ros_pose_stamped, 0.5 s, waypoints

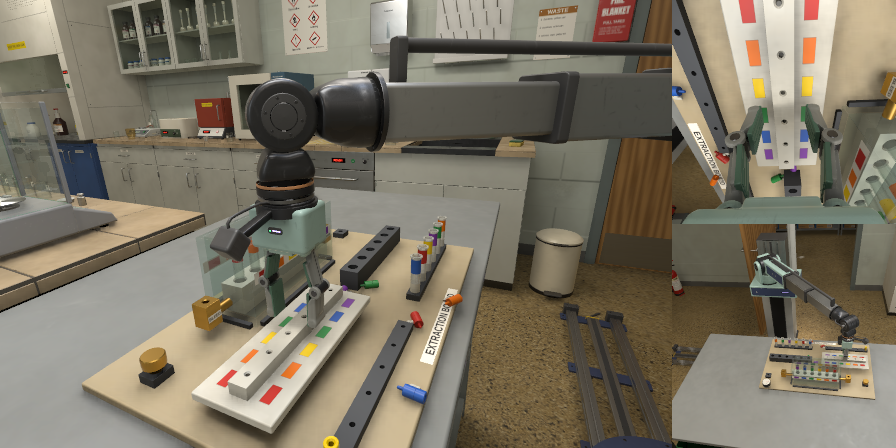R 687 566 952, 0 0 -100, 100 2 0, 45. Base. Camera 457 888 1193, 44 -84 -32, -89 -45 -3
pose: {position: {x: 0.6865, y: 0.5663, z: 0.9518}, orientation: {x: 0.701, y: 0.713, z: -0.001, w: 0.001}}
gripper: {position: 0.0454}
base: {forward: 0.0000, left: 0.0000, turn_left: 0.000}

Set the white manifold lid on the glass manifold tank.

pose: {position: {x: 0.6865, y: 0.5663, z: 0.9316}, orientation: {x: 0.701, y: 0.713, z: 0.000, w: 0.000}}
base: {forward: 0.0000, left: -0.0002, turn_left: 0.000}
